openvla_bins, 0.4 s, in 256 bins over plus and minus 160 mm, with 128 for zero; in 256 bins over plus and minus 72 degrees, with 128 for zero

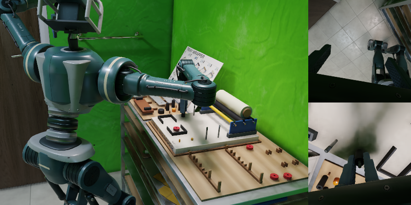R 138 34 1441, -2 93 37, -48 32 -82, 16. L -506 -364 1707, -3 93 37, 85 21 -47, 110. Base. Camera 640, 3 -93 -37

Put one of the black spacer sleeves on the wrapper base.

128 129 128 128 128 128 63 128 128 128 128 128 128 255 128 128 128
